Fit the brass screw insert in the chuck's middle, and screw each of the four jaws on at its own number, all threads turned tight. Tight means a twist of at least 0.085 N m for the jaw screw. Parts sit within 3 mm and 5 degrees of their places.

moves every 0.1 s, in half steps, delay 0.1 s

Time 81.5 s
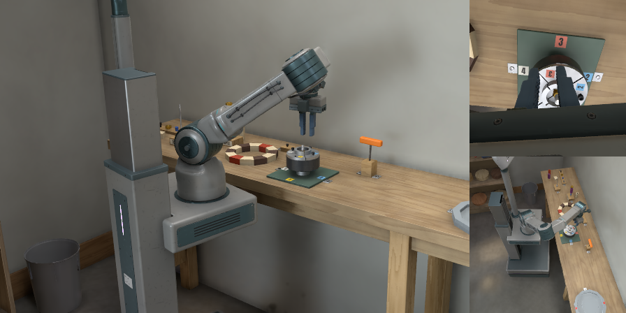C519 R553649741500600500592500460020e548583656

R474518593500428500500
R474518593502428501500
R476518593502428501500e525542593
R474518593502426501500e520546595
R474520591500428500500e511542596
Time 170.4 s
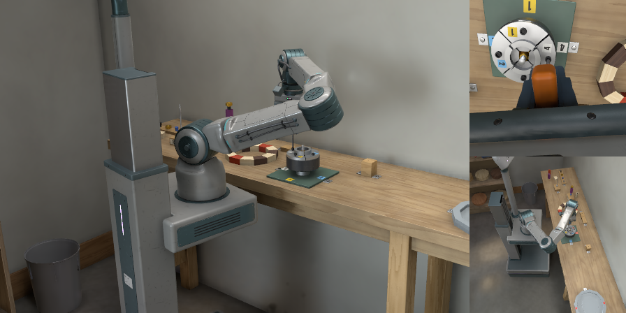C519 R542645728501600500415501553017e553603642

hold
hold
R500500500500498500500
hold
R500504500500498500500
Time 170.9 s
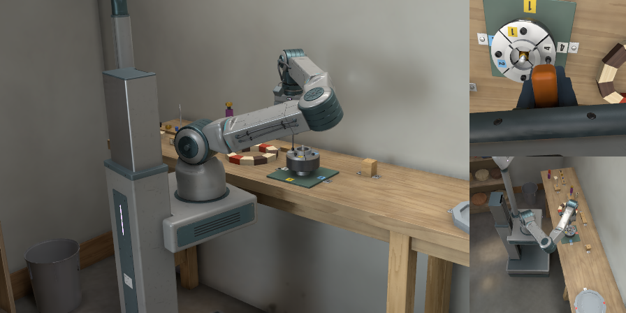C519 R542645727500600500414500552017e553604642

R500506500
R500506500
R500508500500504500500
R500506500500536500500
R497506501498580499500
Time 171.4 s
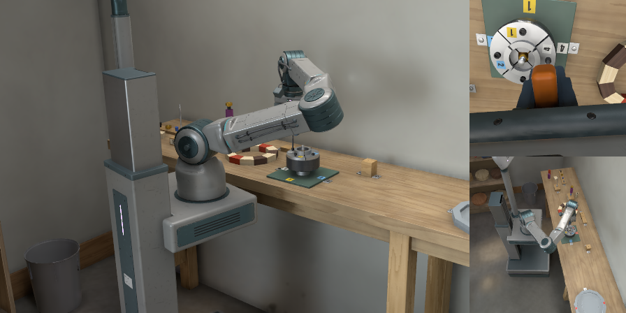C519 R542646727500600500425499566017e553603641

R497504501498604499500e473444492
R497504501498610499500
R499504502498612499500
R499504502498612499500
R499504502498612499500e461440502
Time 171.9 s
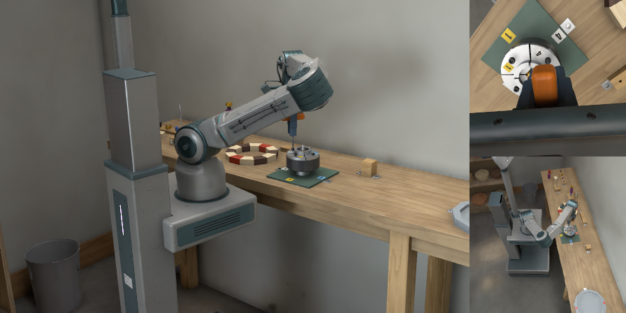C519 R541646728500600500506500600017e544586640

R499504502500612500500
R501504503497612501500
R502504501497612501500
R502504501498612499500
R502504501498612499500
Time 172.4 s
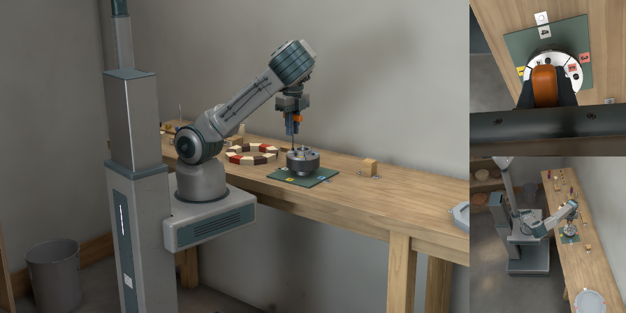C519 R542646729500600500588500547017e531570643

R502502501498612499500
R502502501498612499500
R501502498498612499500
R501502498497612501500
R501502498497612501500
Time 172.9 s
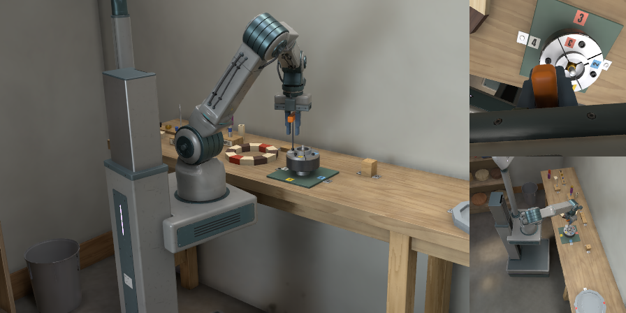C519 R542646729500600500580500440017e515554652

R503502499497612501500e458468533
R501502498498612499500e490490509
R501502498498610499500e503502497
R501502496499610502500e501500498
R501502498499610502500e497498503
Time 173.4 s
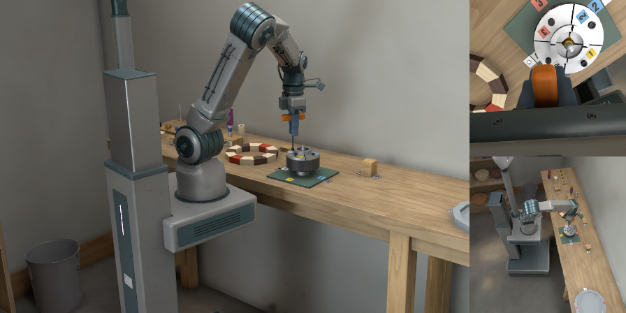C519 R543646728500600500501500400017e510550656

R499502497497610501500e497496503
R499502497497610501500e503502499
R499502497498610499500e501502496
R498502499500608500500e501502498
R498502499499574502500e503502499
